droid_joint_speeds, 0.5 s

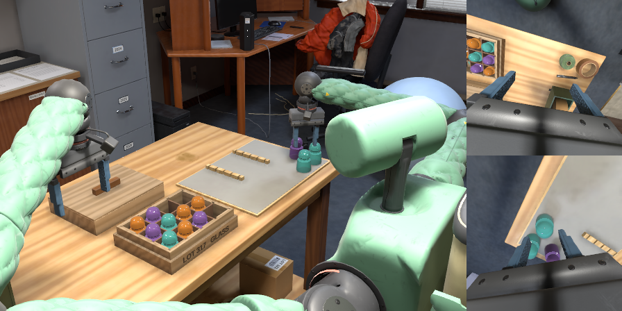R joints 127 90 -114 112 -86 101 -111, 580 -635 114, 0 0 -100, 73 68 0, 56. L joints 127 57 -98 115 118 -103 60, 610 276 326, 0 0 -100, 0 100 0, 110. Torso joints 491. Base. Camera -214 875 883, 53 -73 -43, -81 -58 -2

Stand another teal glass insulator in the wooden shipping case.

[-0.05, 0.01, -0.01, 0.02, -0.03, -0.05, 0.00, 0.49, 0.00, 0.00, 0.00, 0.00, 0.00, 0.00, 0.00, 0.00, 0.000, 0.000, 0.000, 0.000]
